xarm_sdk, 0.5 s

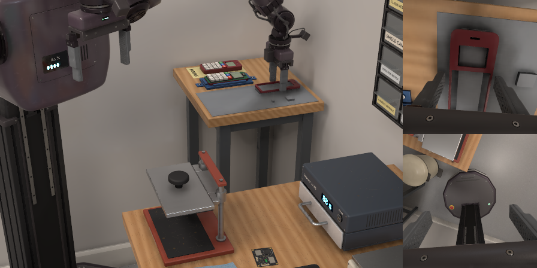R 306 -28 357, 0 0 -100, 0 -100 0, 110. L 147 755 23, 0 0 -100, 89 -46 0, 69. Base. Camera 1346 -782 880, -62 62 -47, 71 70 -1
right.set_servo_cartesian([305.9, -28.4, 357.0, 180.0, 0.0, -0.1])
right.set_gripper_position(850)
left.set_servo_cartesian([147.4, 755.2, 22.6, 179.9, 0.0, 62.5])
left.set_gripper_position(532)
base.move(0.0, 0.0, 0.0)

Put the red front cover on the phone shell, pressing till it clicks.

right.set_servo_cartesian([305.9, -28.8, 357.0, 180.0, 0.0, -0.1])
left.set_servo_cartesian([147.7, 755.3, 21.9, 180.0, 0.1, 62.5])
left.set_gripper_position(416)
